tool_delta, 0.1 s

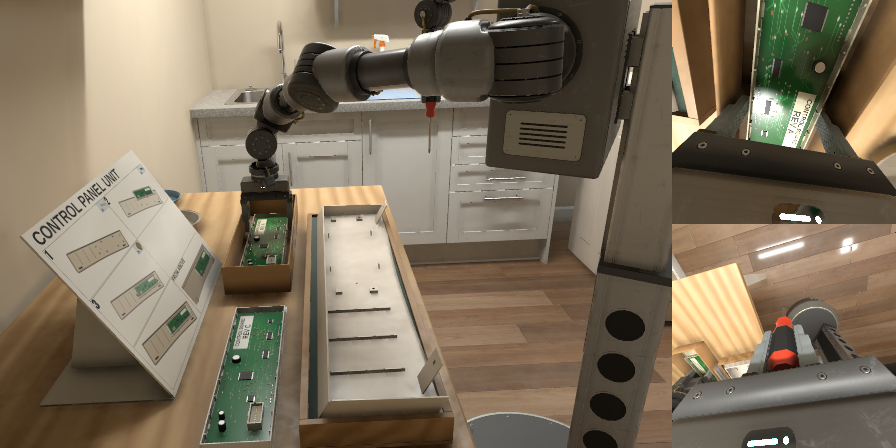R 244 236 1419, 1 100 0, 100 -1 3, 28. L -178 490 1180, 0 100 0, -100 0 -4, 92. Base. Camera 516, -1 38 92, 100 3 0

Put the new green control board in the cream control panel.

R500500500500500500472 L500500489500500500511 B500500500
